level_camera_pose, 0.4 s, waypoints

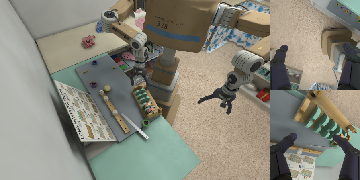R 31 731 591, 0 96 -27, 86 -13 -48, 86, tips 0 -52 146, 0 51 147. L 430 667 394, 0 100 0, -90 0 44, 126, tips 0 75 146, 0 -74 147. Base. Camera 1675, 0 80 61, 100 0 0
R508683398500596473586487452086t500500500i500500500 L607667349500600500410500544126t500500500i500500500 B500500500

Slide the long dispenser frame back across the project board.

R508684406498599489600502504086 L607667348500600500410500544126
